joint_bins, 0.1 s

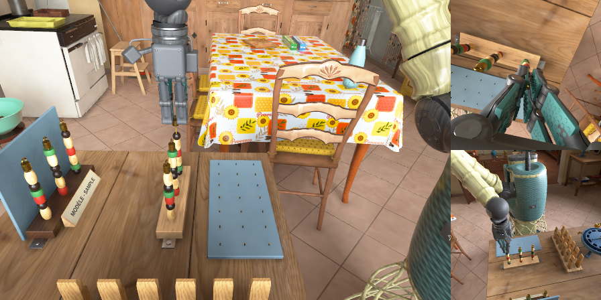R joints 157 33 22 111 -43 -65 37, 658 -275 168, 0 0 -100, -6 -100 0, 6. Torso joints 467. Camera 613 266 427, -10 -84 -54, -100 9 4

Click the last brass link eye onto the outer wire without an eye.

128 128 128 129 128 129 128 0 128
